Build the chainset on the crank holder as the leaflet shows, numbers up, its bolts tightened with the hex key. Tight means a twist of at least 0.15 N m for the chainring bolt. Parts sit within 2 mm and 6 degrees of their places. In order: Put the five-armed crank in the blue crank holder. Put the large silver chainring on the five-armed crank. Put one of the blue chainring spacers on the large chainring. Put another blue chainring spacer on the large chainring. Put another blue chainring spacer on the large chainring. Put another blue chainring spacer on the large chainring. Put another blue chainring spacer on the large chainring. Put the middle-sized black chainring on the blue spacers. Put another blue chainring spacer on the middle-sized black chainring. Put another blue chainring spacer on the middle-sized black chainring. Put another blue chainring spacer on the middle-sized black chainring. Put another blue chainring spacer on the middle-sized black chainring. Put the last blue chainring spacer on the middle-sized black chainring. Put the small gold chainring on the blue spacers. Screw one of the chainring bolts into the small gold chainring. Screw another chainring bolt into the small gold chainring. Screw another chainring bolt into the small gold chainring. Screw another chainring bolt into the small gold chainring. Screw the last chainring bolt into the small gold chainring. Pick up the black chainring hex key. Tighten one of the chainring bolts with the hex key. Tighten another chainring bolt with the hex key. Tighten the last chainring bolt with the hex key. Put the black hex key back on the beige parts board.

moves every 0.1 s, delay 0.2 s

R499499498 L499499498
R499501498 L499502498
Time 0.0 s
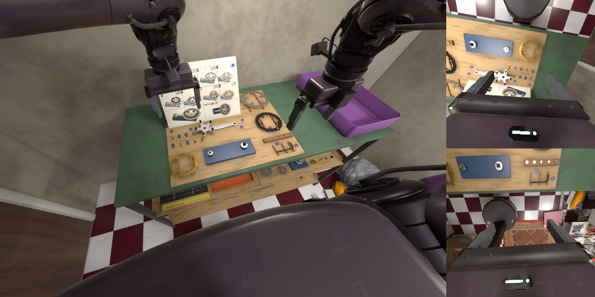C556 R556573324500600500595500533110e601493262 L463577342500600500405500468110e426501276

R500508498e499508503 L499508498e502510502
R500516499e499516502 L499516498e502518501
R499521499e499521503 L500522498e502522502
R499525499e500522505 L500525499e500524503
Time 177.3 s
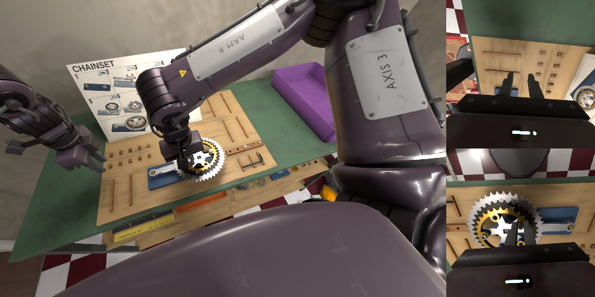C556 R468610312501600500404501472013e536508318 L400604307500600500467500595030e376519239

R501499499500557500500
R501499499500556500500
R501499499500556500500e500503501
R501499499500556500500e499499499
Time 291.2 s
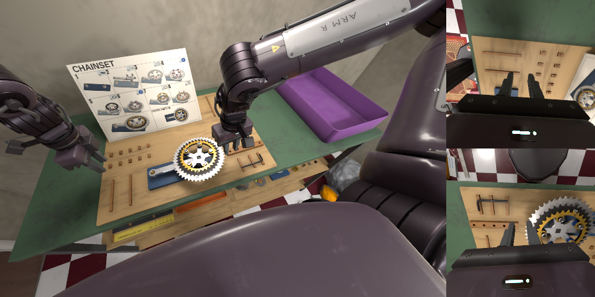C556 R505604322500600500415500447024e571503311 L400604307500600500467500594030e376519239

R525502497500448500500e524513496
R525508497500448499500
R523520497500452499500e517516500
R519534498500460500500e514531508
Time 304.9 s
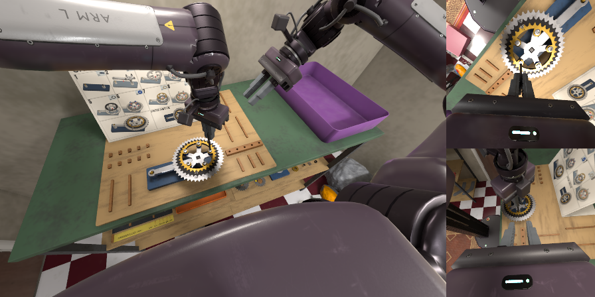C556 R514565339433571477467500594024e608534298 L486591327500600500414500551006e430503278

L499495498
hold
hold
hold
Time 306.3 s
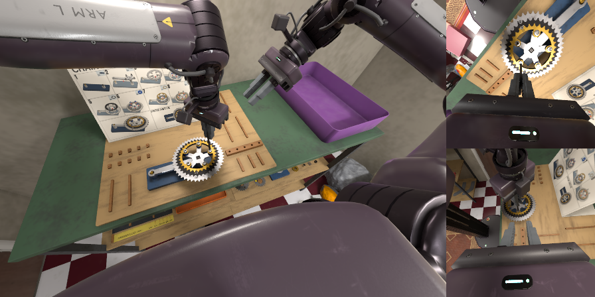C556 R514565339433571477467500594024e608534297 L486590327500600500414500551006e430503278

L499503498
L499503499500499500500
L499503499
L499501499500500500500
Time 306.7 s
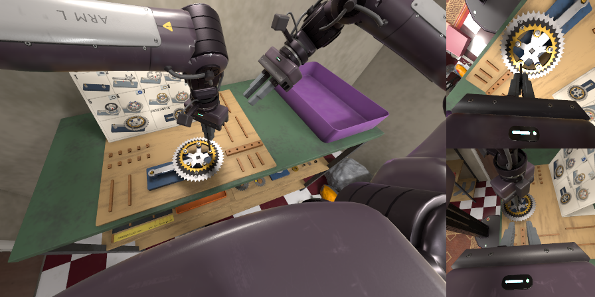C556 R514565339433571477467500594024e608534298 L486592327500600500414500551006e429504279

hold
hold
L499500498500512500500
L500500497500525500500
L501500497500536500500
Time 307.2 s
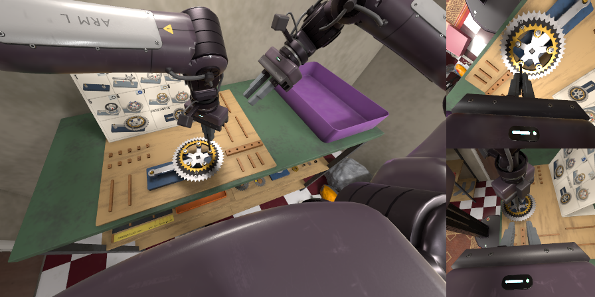C556 R514565339433571477467500594024e608534298 L486593327500600500414500550006e429504279

L501500496500545500500e511488493
L500500495501552500500e511485491
L500500495501555500500e511487491
L499500495500556500500e512488491
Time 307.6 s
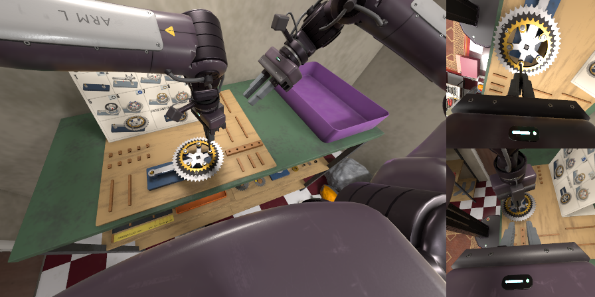C556 R514565339433571477467500594024e608534298 L486593326501600499451501587006e432500276

L499500495500556500500e512488490
L498500496500553500500e512489491
L498500496500549501500e512490492
L497500496500544500500e511492492
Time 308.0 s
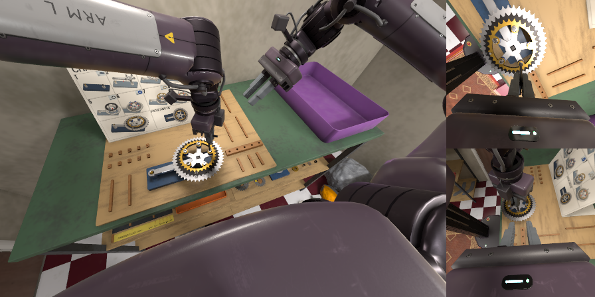C556 R514565339433571477467500594024e608534298 L486593324501600500544500590006e436493270

L497500497500538500500
L498500497500531500500
L498500498500526500500
L498500498500523500500
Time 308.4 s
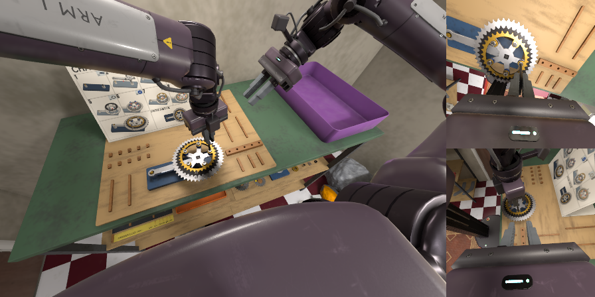C556 R514565339433571477467500594024e608534298 L486593324500600500589500545006e439489266

L498500498500521500500
L498500498500519500500
L498500498500518500500e501501502
L498500498500518500500
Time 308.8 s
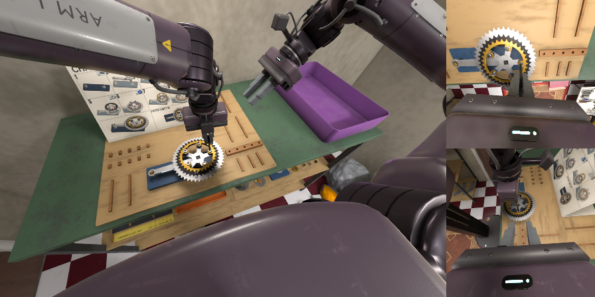C556 R514565339433571477467500594024e608534298 L485593324500600500599500512006e441488265

L498500498500518500500e500502503
L498500498500518500500e499504504
L498500499500518500500
L498500499500514500500
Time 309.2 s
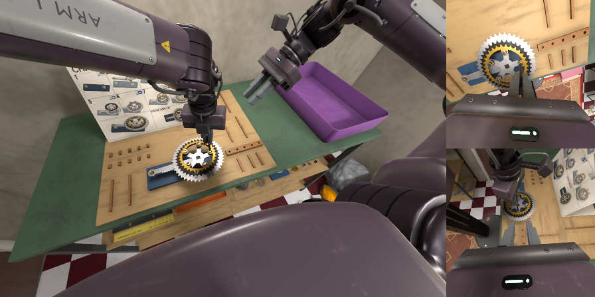C556 R514565339433571477467500594024e608534298 L485593323500600500599500488006e440488265

L499500498500509500500
L499500498500507500500
L499500499500507500500
L498500499500507500500e499502504
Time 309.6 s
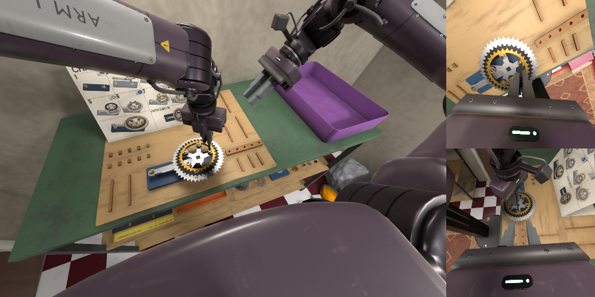C556 R514565339433571477467500594024e608534298 L484593324500600500595500469006e441487265

L498500499500507500500
L499499499500498500500e503501500
hold
hold
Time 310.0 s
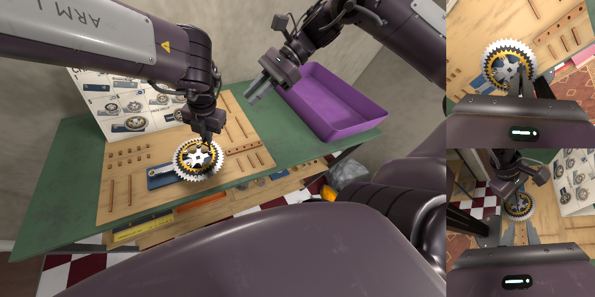C556 R514565339433571477467500594024e608534298 L484593324500600500592500460006e440488265

hold
hold
L499499499500507500500e500502503
L499499499500512500500e498503504
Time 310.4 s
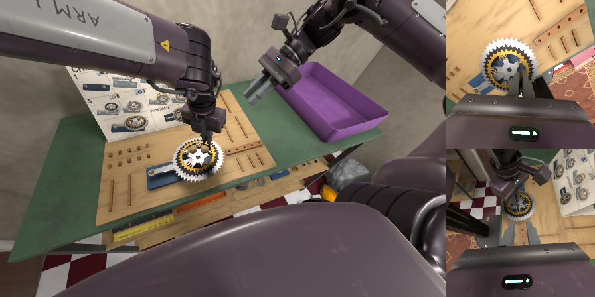C556 R514565339433571477467500594024e608534298 L484592324500600500593500464006e441487264

L499499499500509500500
hold
hold
hold
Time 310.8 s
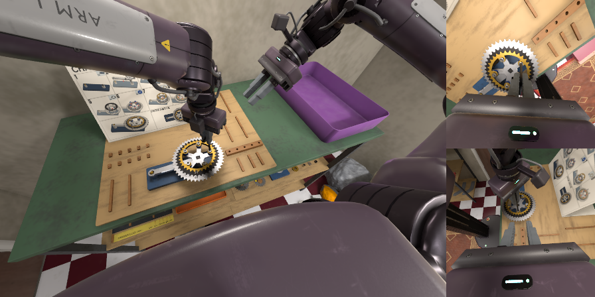C556 R514565339433571477467500594024e608534298 L484593324500600500589500454006e440488265

hold
L499499498501497500500
L500499498501490500500
L500499498500488500500
L500497499
L499495499500498500500
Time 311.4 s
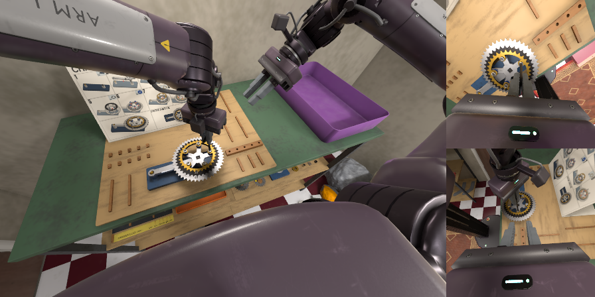C556 R514565339433571477467500594024e608534298 L484593324499600500592501461006e440488265

L499495499
L499496498
L500498498
hold
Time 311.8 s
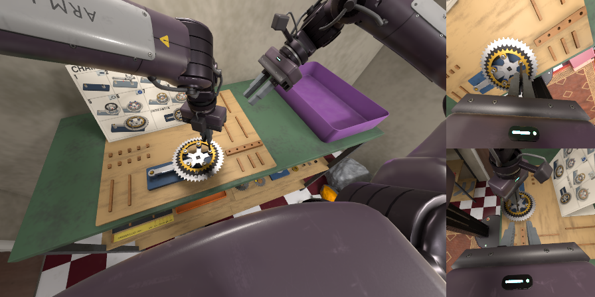C556 R514565339433571477467500594024e608534298 L484591324499600500594500466006e439488265

hold
hold
L499495498
L499491498500498500500
L497493498500490500500
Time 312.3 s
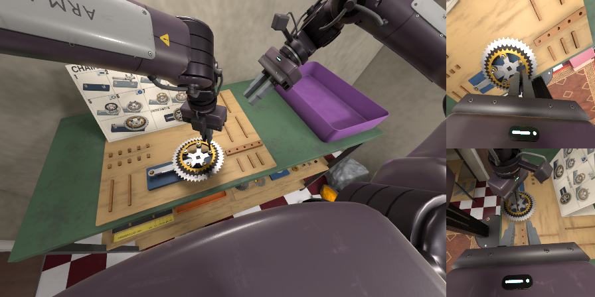C556 R514565339433571477467500594024e608534298 L484591324499600500594501466006e439488265

L495498496500480500500
L493500494500466500500
L491499494501454500500
L490499493501450500500
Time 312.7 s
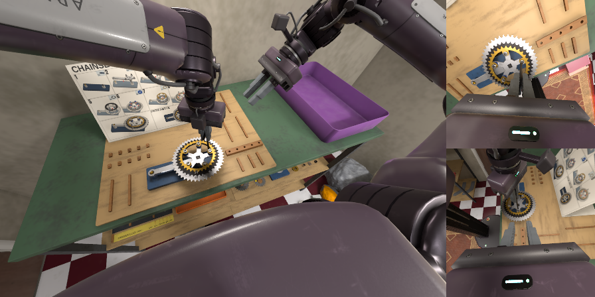C556 R514565339433571477467500594024e608534298 L483589323499600500598500482006e437488265

L489500492500449500500e483508506
L490499492500448500500e484508505
L490499492500448500500e484510506
L490500493500448500500e484511506
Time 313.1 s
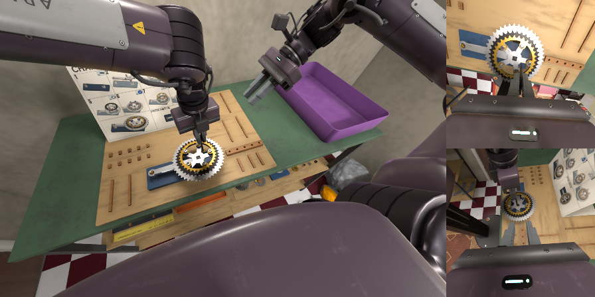C556 R514565339433571477467500594024e608534298 L479589321500600500584500554006e428491267

L490500493500448500500e485511505
L490499492500448500500e485511504
L490499492500448500500e485511504
L489499493500448500500e486511504
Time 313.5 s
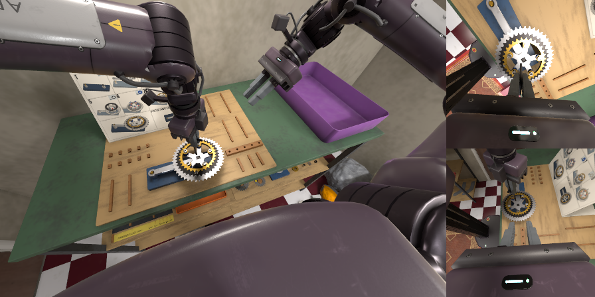C556 R514565339433571477467500594024e608534298 L475589318500600500519500598006e420495269

L489500493500448500500e487512503
L490503493500451500500e491506500
L492505493500456500500e495502499
L494502495500469500500e496502500
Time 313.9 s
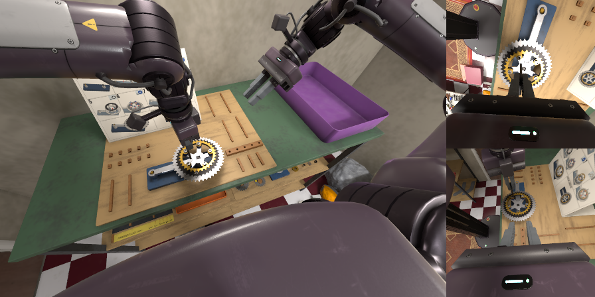C556 R514565339433571477467500594024e608534298 L470589315500600500435500576006e412500269

L496500497500483500500e498503501
L498500498500493500500
hold
hold
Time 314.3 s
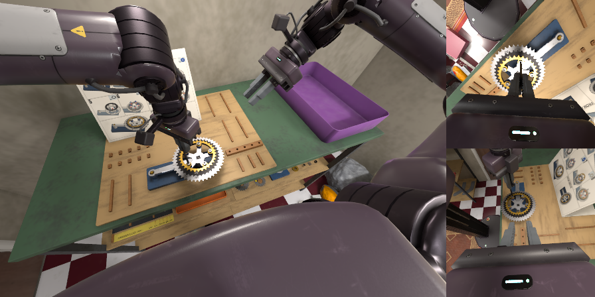C556 R514565339433571477467500594024e608534298 L468590314500600500411500545006e410501269

hold
L500500498
L500501497
L500503497
L499504498
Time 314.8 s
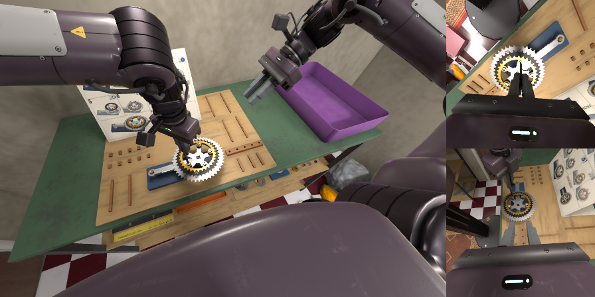C556 R514565339433571477467500594024e608534298 L468590313500600500410500544006e410501269

L499503499
L499503499
hold
hold
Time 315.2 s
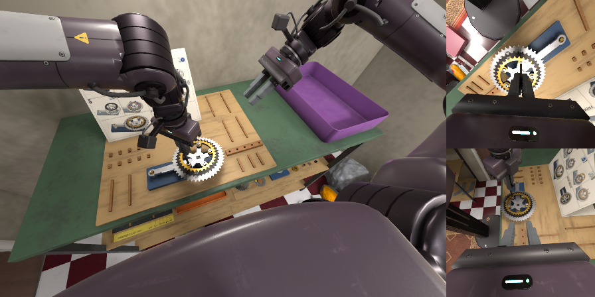C556 R514565339433571477467500594024e608534298 L468592313500600500410500544006e410502269

hold
L500500498500511500500
L501500497500525500500
L501500497500537500500e506492497
L501500496500545500500
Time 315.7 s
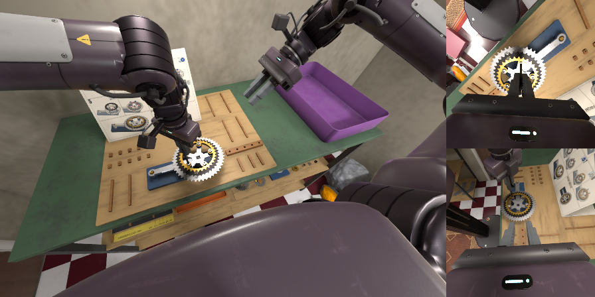C556 R514565339433571477467500594024e608534298 L468592313500600500413500550006e410502270

L501500495500551500500e508489494
L500500495500555500500e509488493
L499500495500556500500e508488493
L499500495500556500500e508489493
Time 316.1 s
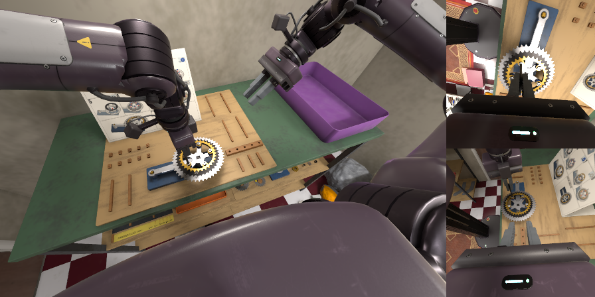C556 R514565339433571477467500594024e608534298 L469592312500600500474500596006e413496266

L498500495500553500500e509490493
L498500496500550500500e509490493
L498500496500544501500
L498500497500537501500
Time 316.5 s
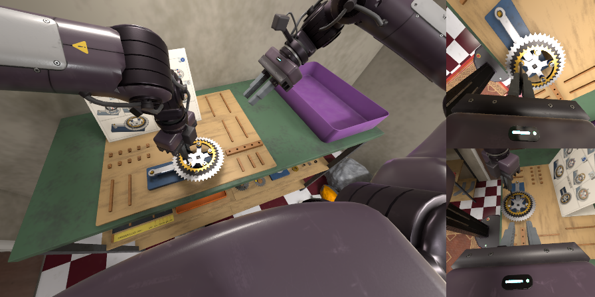C556 R514565339433571477467500594024e608534298 L469593311500600500546500589006e415492263

L497500497500531500500
L497500498499526500500
L497499498499523500500
L498500498500521500500
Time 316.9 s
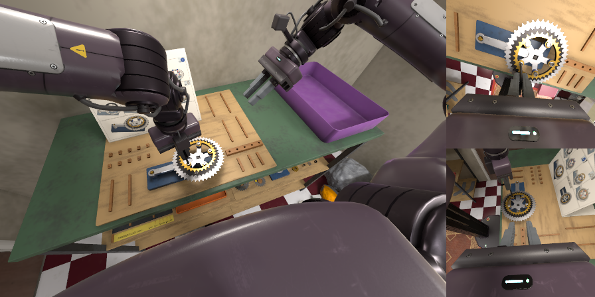C556 R514565339433571477467500594024e608534298 L468593310500600501588500548006e417489260

L498500498500519500500e507495497
L498500498500518500500
L498500498500518501500
L498500498500518501500
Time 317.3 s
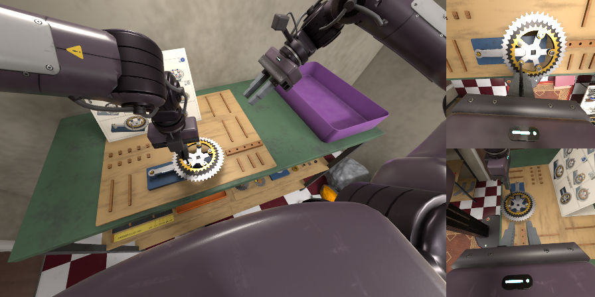C556 R514565339433571477467500594024e608534298 L467593310500600500599500513006e420487258

L498499498500518500500
L499500499500498500500
hold
hold
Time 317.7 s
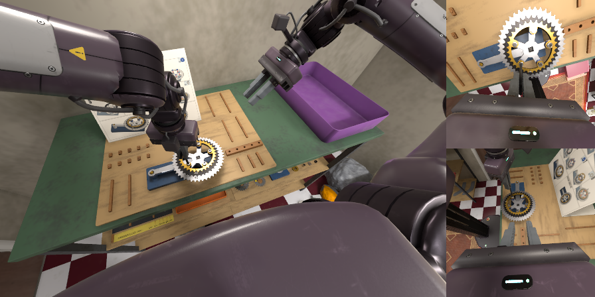C556 R514565339433570477467500594024e608534298 L467593310499600500600501492007e421486258

hold
hold
L499500498501507500500
L498500498500512500500
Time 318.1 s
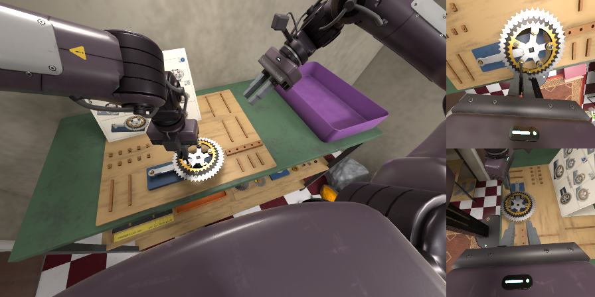C556 R514565339433571477467500594024e608534298 L467593310499600500600501499006e421486258

L498499499500510499500
hold
hold
hold
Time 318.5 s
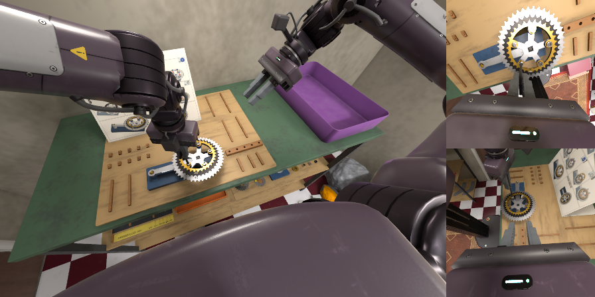C556 R514565339433571477467500594024e608534298 L467593310499600500599501490007e421486258

hold
L499500498501499500500
L499500498501493500500
L500500498500489499500
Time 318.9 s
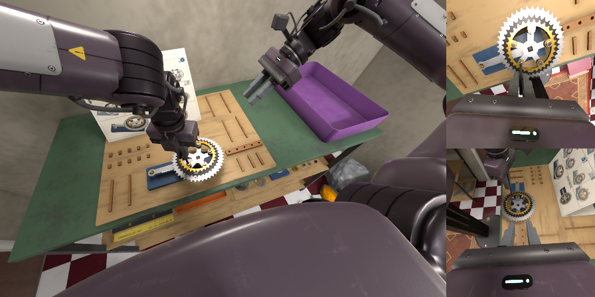C556 R514565339433571477467500594024e608534298 L467593310499600500599501490007e421486258

L500499498500488499500
L500499498500490500500e502501502
L500497499
L500495499
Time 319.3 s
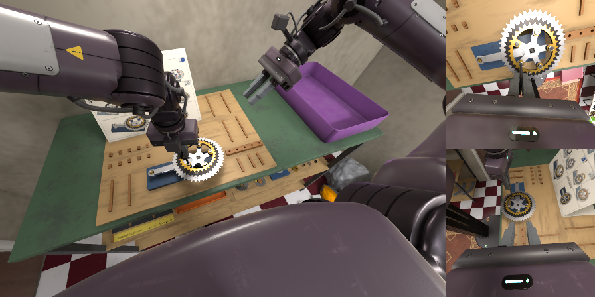C556 R514565339433571477467500594024e608534298 L467593310500600500600500507006e420487258

L499495498
L499496498
hold
hold
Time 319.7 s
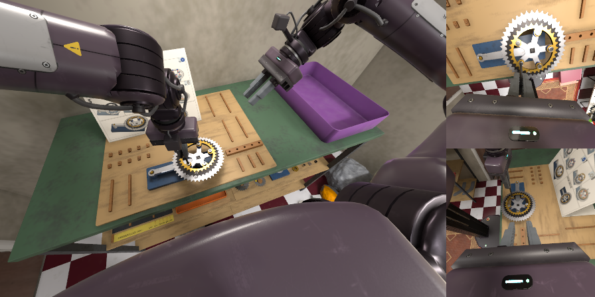C556 R514565339433571477467500594024e608534298 L467591310499600500600501508006e420486258

hold
L500495499500499500500
L500492500500498500500
L500494502500491500500
L501497505500482500500
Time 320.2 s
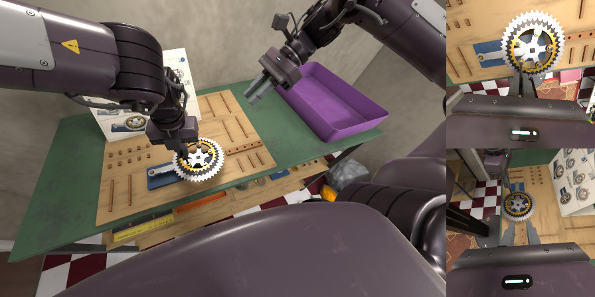C556 R514565339433571477467500594024e608534298 L467589310499600500600501509006e420486257

L503499509501469500500
L504500514501457500500e501510515
L504500515500452499500e503512517
L504499515500450500500e502513518
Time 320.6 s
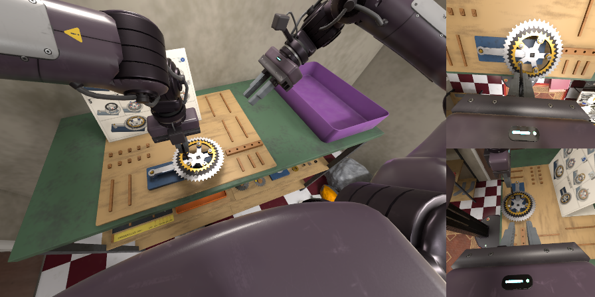C556 R514565339433571477467500594024e608534298 L468588313499600500593501537006e420488260

L504499515501450500500e504514518
L505499516501450500500e505514517
L505500516500450500500e506515517
L505500516500450500500e506515517
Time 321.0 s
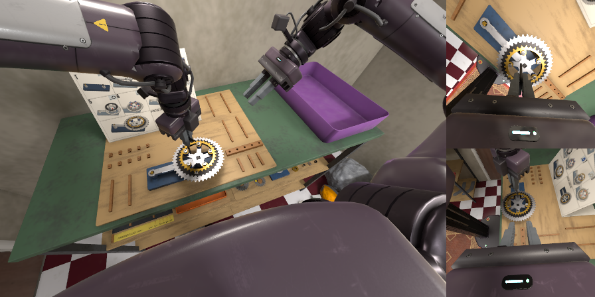C556 R514565339433571477467500594024e608534298 L470589320500600500541500591006e420493266

L505499516501450500500e506515516
L504499515501450500500e507515515
L504502514500453500500e508516514
L504505512500458499500e510512511
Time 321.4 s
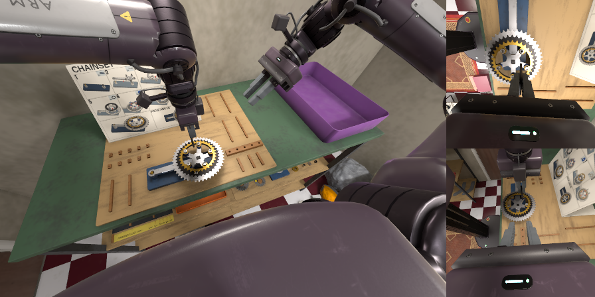C556 R514565339433571477467500594024e608534297 L473589329500600500456500590006e423501275

L503503508500471500500e510503505
L501500504500485500500e507500502
L500499500501494500500
hold
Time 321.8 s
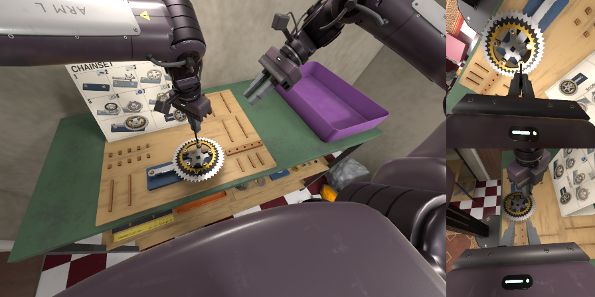C556 R514565339433571477467500594024e608534297 L475590334500600500416500555006e426503277

hold
hold
L499500499
L499501498
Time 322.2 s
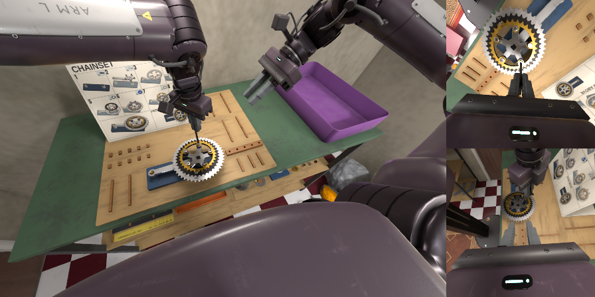C556 R514565339433571477467500594024e608534297 L475590335500600501414500552006e426503277

L499502498
L499503498
L499503498
L499503498
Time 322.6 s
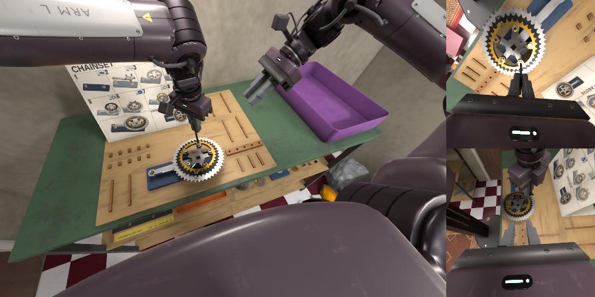C556 R514565339433571477467500594024e608534297 L475591334500600500415500552006e426504277

L499504498
L500504498
L500499498
hold
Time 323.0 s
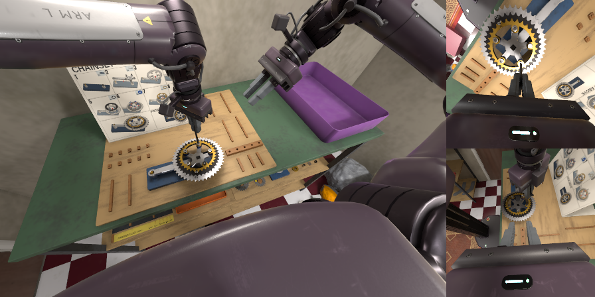C556 R514565339433571477467500594024e608534298 L475592335500600501415499552006e426504278

hold
hold
hold
hold
L499500498500507500500
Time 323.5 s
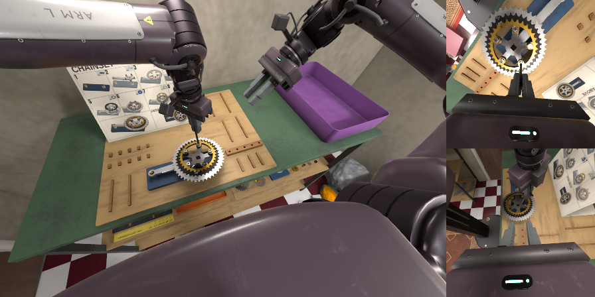C556 R514565339433571477467500594024e608534297 L475592334500600500415500552006e426504278

L500501498500514500500
L500500498500516500500
L500500498500516500500
L500500498501515500500
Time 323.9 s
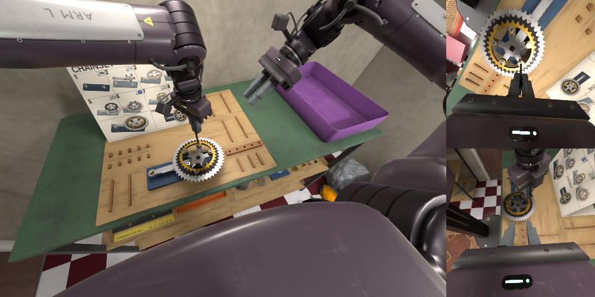C556 R514565339433571477467500594024e608534298 L475592334500600500423500563006e426504278

L500500498501515500500
L500500498500516500500
L500500498500516500500
L500500498500515500500e505495498
